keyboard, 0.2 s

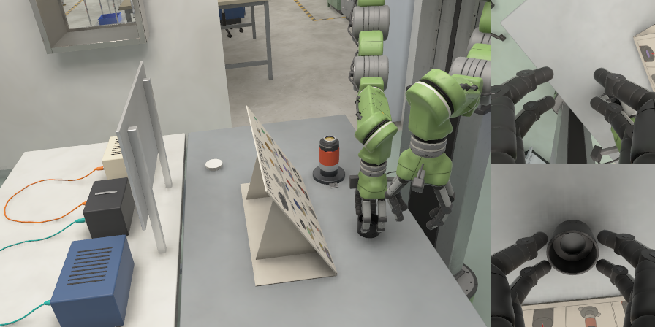R 253 735 876, 0 100 1, -3 1 -100, 52, tips 18 -34 147, 18 34 147, -18 35 146, -18 -34 146. L 294 574 691, 0 100 1, -88 0 48, 42, tips 18 29 147, 18 -29 147, -18 -29 146, -18 29 147. Base. Camera 1625, -4 53 85, 100 8 0

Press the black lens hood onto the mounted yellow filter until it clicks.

R> d1 f3 x8 thumb 0 3 0 index 0 -3 0 middle 0 -2 0 ring 0 3 0 L> x1
